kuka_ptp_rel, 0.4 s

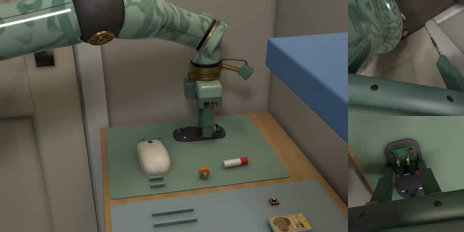R joints -48 120 27 56 148 -78 69, 529 -616 800, 0 0 -100, -91 -41 0, 39. L joints -61 10 -4 122 8 -47 7, 18 252 527, 7 0 -100, 32 95 2, 110. Torso joints 181. Camera -280 -809 1256, 84 28 -46, 30 -95 -2

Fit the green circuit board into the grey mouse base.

R: PTP_REL {A1 0.83, A2 -0.18, A3 -0.27, A4 0.48, A5 -0.22, A6 -0.37, A7 0.44}
R: GRIP(54.3)
